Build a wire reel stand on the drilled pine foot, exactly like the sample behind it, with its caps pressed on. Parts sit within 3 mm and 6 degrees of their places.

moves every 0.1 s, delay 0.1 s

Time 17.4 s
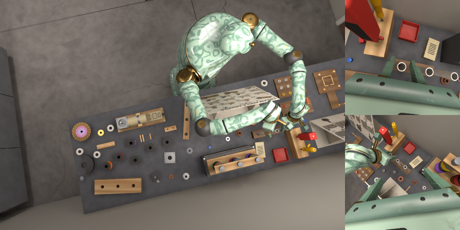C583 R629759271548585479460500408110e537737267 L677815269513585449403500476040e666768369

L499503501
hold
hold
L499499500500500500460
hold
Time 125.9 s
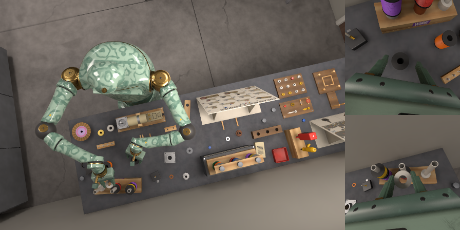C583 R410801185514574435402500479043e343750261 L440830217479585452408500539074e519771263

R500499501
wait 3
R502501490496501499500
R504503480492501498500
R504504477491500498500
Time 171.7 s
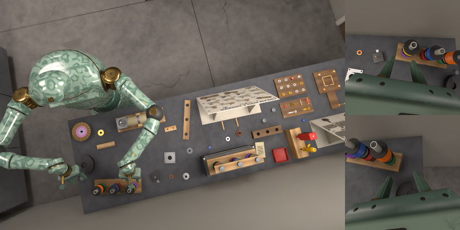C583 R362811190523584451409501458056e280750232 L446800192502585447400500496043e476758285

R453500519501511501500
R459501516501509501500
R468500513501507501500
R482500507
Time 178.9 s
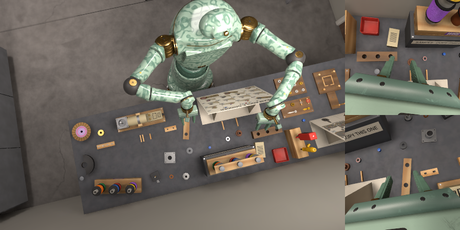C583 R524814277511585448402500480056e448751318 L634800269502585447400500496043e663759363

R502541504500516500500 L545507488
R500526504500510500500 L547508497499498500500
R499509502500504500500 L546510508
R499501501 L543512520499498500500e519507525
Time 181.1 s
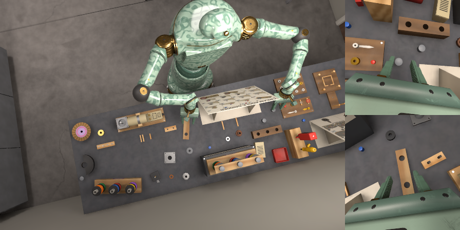C583 R524831279498585447400500503056e458757311 L673830306506585447401500489043e682774405

R499531512500501500500 L504531496e499504493
R500527508 L501525499
R500518504 L501515500
R500509502 L500508501
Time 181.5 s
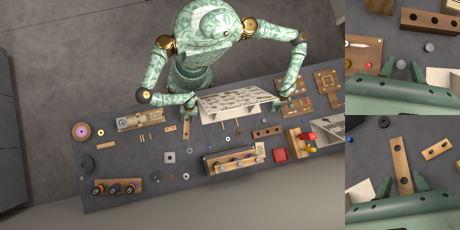C583 R524844284497585447400500504056e461764309 L675842304506585448401500489043e681776402

L500503501
hold
hold
R499500501500500500460 L500499500500500500460
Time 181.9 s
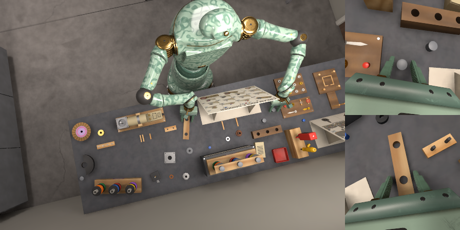C583 R524846284497585447400500504056e461765309 L675844304506585448401500489043e681777401

R499500501500500500460 L500499500500500500460
R500499500500500500460 L499499500499500500460
R500499500500500500490
R500499500500500500490 L500500501
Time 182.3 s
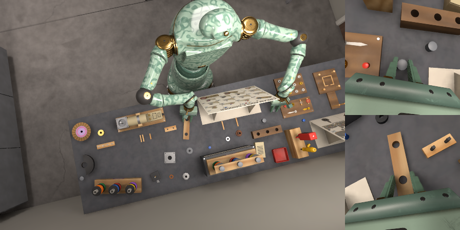C583 R523846284497585447400500504039e461765309 L675844304506585447401500489026e681777401

R500500501500500500490
hold
hold
hold
R500499500
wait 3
R499491501 L500491501501499500500
R499481501 L500481501
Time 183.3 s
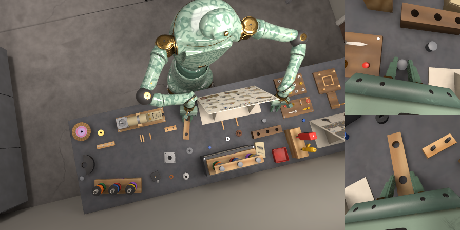C583 R523846284497585447400500504039e461765309 L675844304506585447401500489026e681777401

R499473501 L500473500
R496468500500502500500 L501468496500501500500
R483464497499510499500 L507465483499502500500
R468464493498519498500 L511464468497503500500
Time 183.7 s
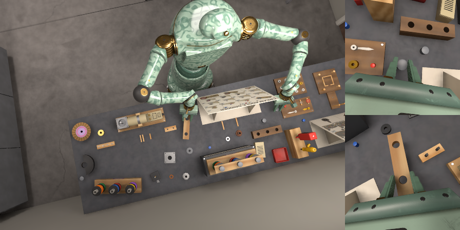C583 R522833284496585447400500507039e458759311 L676832303506585447401500489026e682774402

R459468490498524498500 L506465460496505500500
R456473490498526499500e482480516 L497465458495506499500
R455476490498527499500e484481516 L488463458495506499500
R454477490498528499500 L481463461495506499500
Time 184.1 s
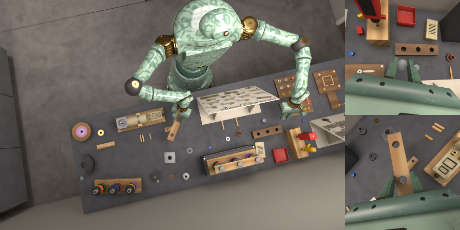C583 R505820279480583448409504542039e449750318 L677816285502582443400500497026e679771391

R454480491497528499500e482496514 L472465467495506500500
R455482491497528499500e484502512 L467468473495505500500e488488476
R455485491498528499500e486502511 L467473482496504500500e490488483
R455486491498527498500e486504510 L471480491497503500500e494491490
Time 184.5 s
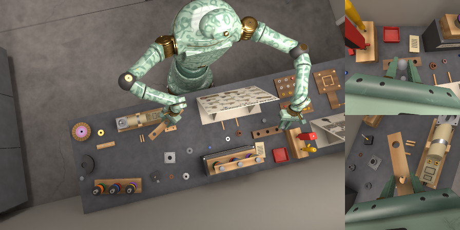C583 R485812275463582457434508574039e441747324 L665802271497578437400500505026e674767378

R455487492497527499500e488504509 L483491497
R456487492497528499500e491501508 L494497499
R457487492497528499500e493502506
R457487492498527499500e493502506
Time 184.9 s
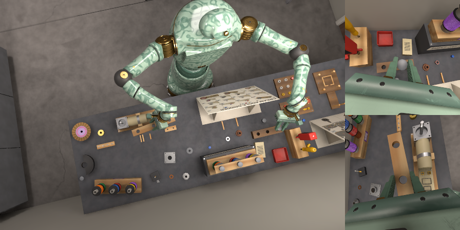C583 R466806271451583473469513594039e436748328 L659799269495577436400500507026e672765375

R456487493498527498500e496500504
R458487493497527499500e497501503
R464489494497522499500e499502500
R473492495498517499500e500502499
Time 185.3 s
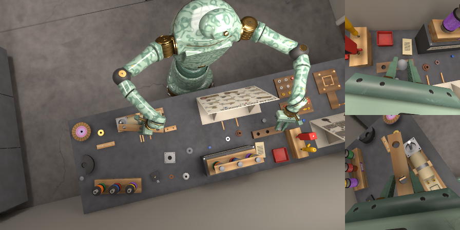C583 R448801268446583491509516598039e434749330 L659799269495577436400500507026e672765375

R485495498499510500500
R495498500
hold
hold
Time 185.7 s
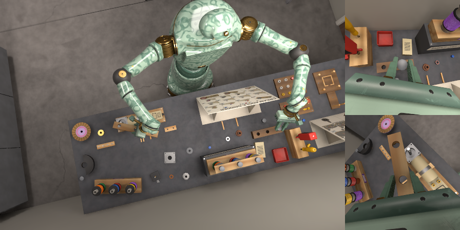C583 R442800266445584497520517596039e434750330 L659799269495577436400500507026e672765375

hold
B503492503
B507479509
B511467516
B515457520
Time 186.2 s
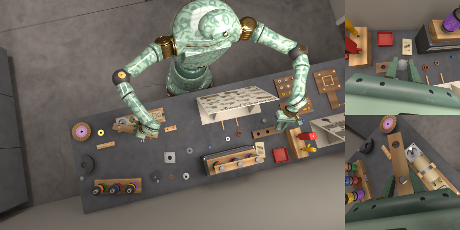C583 R441799263445583495519518597039e431750326 L658799269496577436400499506026e669765374

B518450523
B519446524
B518448523
B516454521
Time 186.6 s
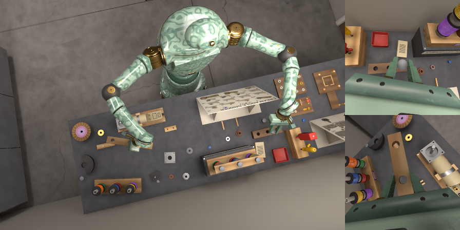C583 R433800244445583492513517598039e419750306 L649799264500577436400500499026e654765370

B512464516
B508477510
B504489505
B502489505
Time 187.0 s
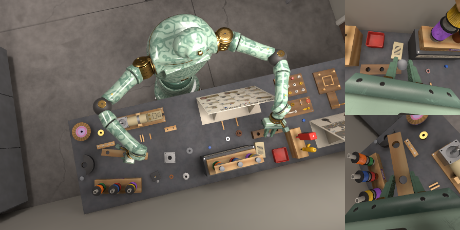C583 R427800229446584490508517598039e411750291 L642798260504577436400500494026e642765367

B504478509
B508465515
B510454520
B511447523
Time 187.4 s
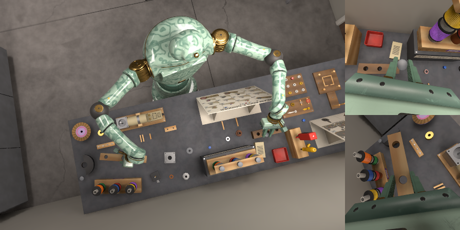C583 R425799222446583488505518598039e406750283 L638798259505577436400500491026e635765365

B512445525
B511447524
B510453520
B508464515
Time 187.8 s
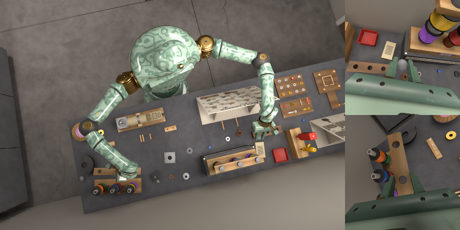C583 R417800203447584484498517598039e394750263 L627798255510577437401500484026e617765361

B505477510
hold
hold
hold
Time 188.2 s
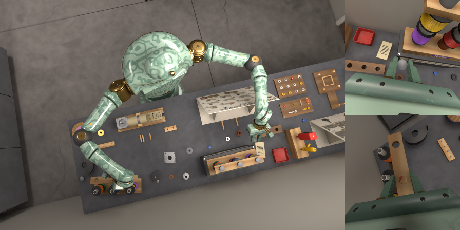C583 R414800194448584483495517598039e390750253 L623798253512577437402500481026e609765359

hold
hold
hold
hold
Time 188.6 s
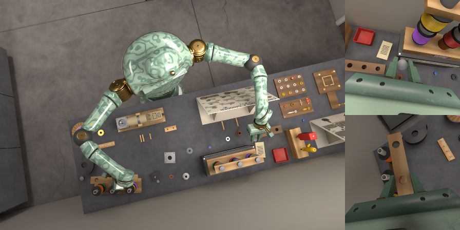C583 R414800194448584482495517598039e390750253 L623799253512577437402500481026e609765359

R501499501500501500500 L491492502499497500500
R502499501500502500500 L480484503499495499500
R502498501 L471477504499493499500
L466473504498491500500
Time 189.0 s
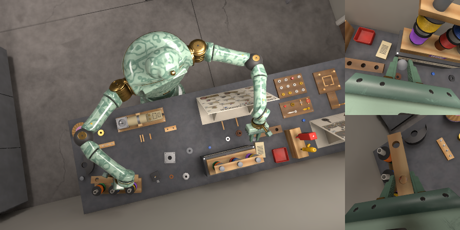C583 R415800194448583483496517598039e390749253 L619795253515576437403500477026e609763359

R500499501 L464471504498490499500
L464472504498490499500
L463472504498490499500
L464472505499490499500
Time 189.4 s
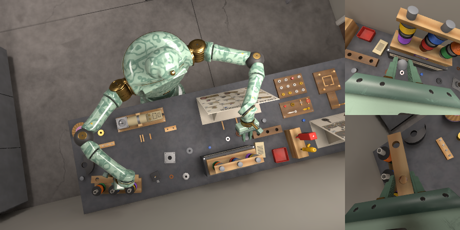C583 R415799194448583483496517598039e391749253 L604783254525573437407500463026e607755358

L470475504499492499500
L477481503499494500500
L488490502499496500500
L496497501
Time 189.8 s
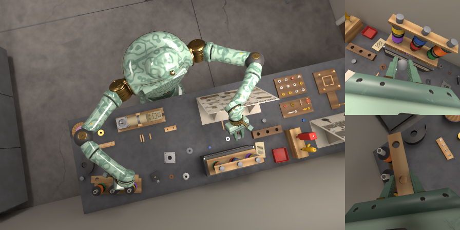C583 R415799194448583483496517598039e391749253 L590773256534571439412500452026e603746353

hold
hold
R496502490496500500500
R493504479493500500500
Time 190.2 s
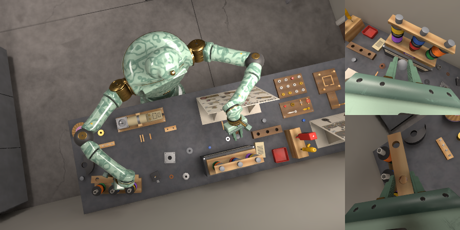C583 R415799194448583483496518598039e391749253 L589772256535571439413500451026e602745352

R492505475492500500500
R492505475492500500500
R492504475491499501500
R493504476491499501500
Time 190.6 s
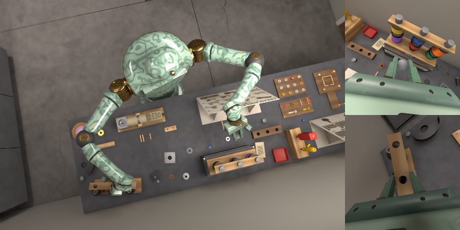C583 R412802183447581474497529596039e392753251 L589772256534571439413500451026e602745352

R495503484494499500500
R498501492
hold
R500499500499500500500
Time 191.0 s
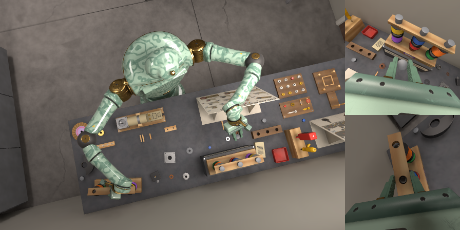C583 R410803177447579468496535593039e392755250 L589772256534571439413500451026e602745352

hold
hold
hold
R499502500
R499504498
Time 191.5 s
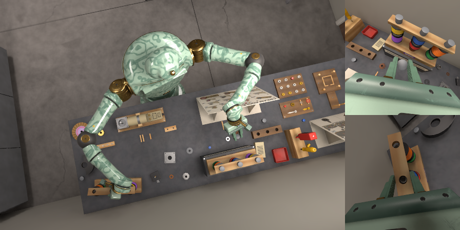C583 R410803177447579467496536593039e392755250 L589772256534571439413500451026e602745352

R499503497
R500501496501500500500
R501501498506500500500
R500502499512500500500
